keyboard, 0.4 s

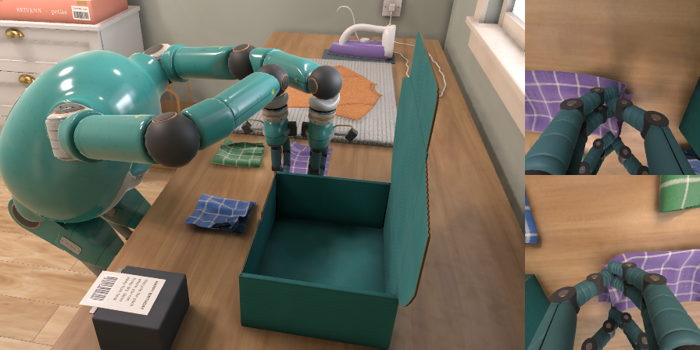R 43 581 958, 11 99 4, 21 -6 98, 0, tips 0 -8 145, 12 2 146, -12 4 147. L 126 580 943, -2 100 5, -22 5 -97, 0, tips 0 0 142, 12 -1 146, -12 5 143. Base. Camera 1382, 0 53 85, 100 0 0

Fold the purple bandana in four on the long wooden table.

R> a2 f16 s8 L> a1 f14 s6
